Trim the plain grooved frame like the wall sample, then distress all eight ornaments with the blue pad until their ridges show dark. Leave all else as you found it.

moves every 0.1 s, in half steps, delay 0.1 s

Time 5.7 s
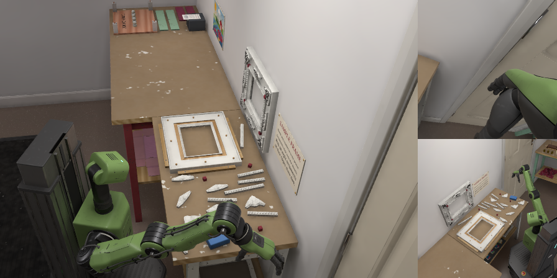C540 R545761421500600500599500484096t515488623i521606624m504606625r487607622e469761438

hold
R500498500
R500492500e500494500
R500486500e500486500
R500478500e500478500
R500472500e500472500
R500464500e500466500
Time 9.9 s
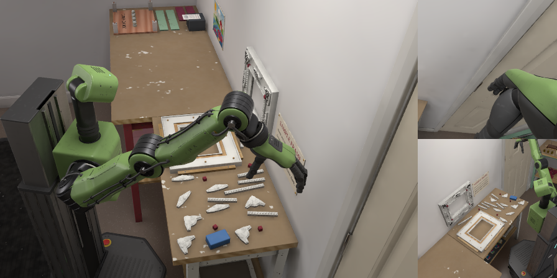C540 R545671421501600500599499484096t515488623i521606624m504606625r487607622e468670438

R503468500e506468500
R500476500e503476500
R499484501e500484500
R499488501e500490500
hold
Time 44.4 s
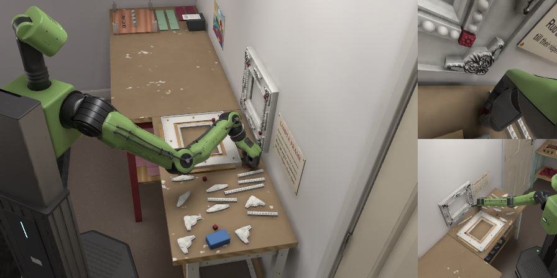C540 R552788555500600500587500451004t515533625i516559626m507544574r490541566e476744513

R499502509t501508498i501492497m500500497r500500497
Rt501508497i501491496
R500502512500500500500t501510497i501491497m500500497r500500497
R499502513m500500497r500500497
R500502512m500500497
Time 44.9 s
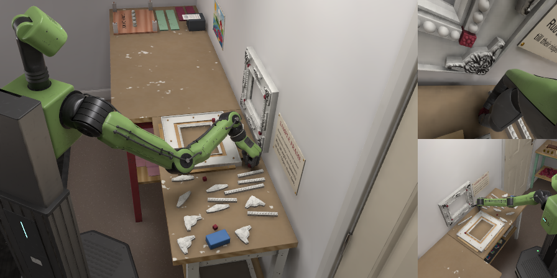C540 R552788556500600500587500452003t515533624i516558625m507544571r490541562e476744513

R501502510m500500497r500500497
hold
Rm500500497r500501497
hold
R499496509
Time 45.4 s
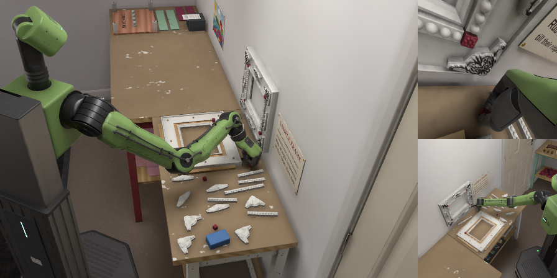C540 R552788556500600500587500452003t515533624i516558626m507544566r490542558e476744513

R499488509m500500497r500501498e506474520
R499474509e506460520
R499462509e506448520
R497454508m500501498r500501499e507444519
R497448508e507442519
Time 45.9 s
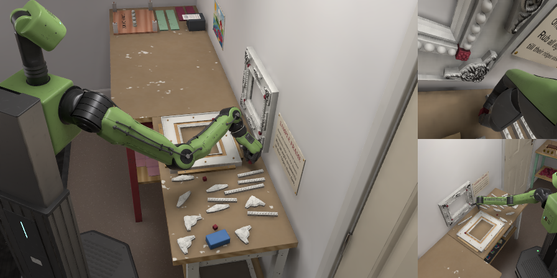C540 R552781556500600500587500452003t515533624i516558626m507544563r490543556e477737513

R500454507e507442519
R500456507500500500500e508442521
R499456509e506442520
R499456509e506442520
R499458509e506442520
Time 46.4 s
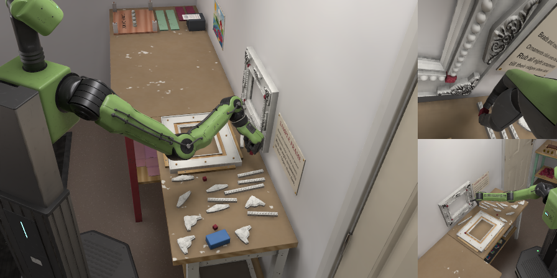C540 R552767556500600500587500452003t515533624i516558626m507545562r490543556e477725513

R499456509e506442520
R499454509e507442519
R499456509e509442520
R500456507e507442519
R499458509e507442519
